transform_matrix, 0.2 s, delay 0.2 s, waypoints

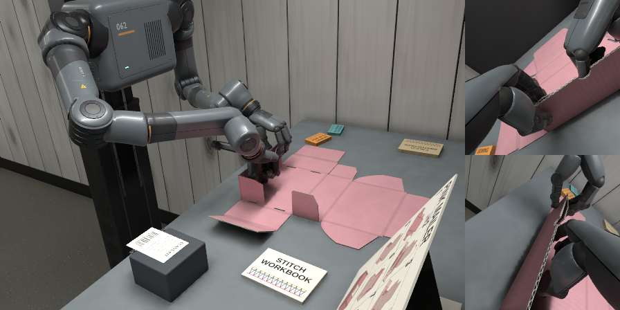R 494 22 19, 1 1 -100, -4 100 0, 32, tips 16 13 124, 27 81 125, 6 44 75, -13 40 67. L 466 148 60, 21 2 -98, -98 -4 -21, 11, tips 17 -34 123, 25 -62 125, 6 -60 124, -13 -57 121. Base. Camera 1090 -873 627, -55 71 -43, 81 58 -8
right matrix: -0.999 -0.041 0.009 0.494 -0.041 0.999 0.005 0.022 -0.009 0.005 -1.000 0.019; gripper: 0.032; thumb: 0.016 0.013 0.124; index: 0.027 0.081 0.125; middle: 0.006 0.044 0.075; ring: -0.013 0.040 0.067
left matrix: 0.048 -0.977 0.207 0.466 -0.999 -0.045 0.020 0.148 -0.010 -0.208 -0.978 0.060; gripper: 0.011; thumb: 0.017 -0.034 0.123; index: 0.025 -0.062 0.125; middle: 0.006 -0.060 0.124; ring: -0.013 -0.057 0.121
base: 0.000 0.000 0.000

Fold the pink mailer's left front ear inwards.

right matrix: -0.999 -0.042 0.001 0.493 -0.042 0.999 0.011 0.019 -0.001 0.011 -1.000 0.002; gripper: 0.018; thumb: 0.019 0.019 0.124; index: 0.027 0.077 0.125
left matrix: 0.048 -0.978 0.203 0.470 -0.999 -0.045 0.021 0.149 -0.011 -0.204 -0.979 0.057; gripper: 0.010; thumb: 0.016 -0.034 0.124; index: 0.025 -0.062 0.124; ring: -0.014 -0.057 0.121
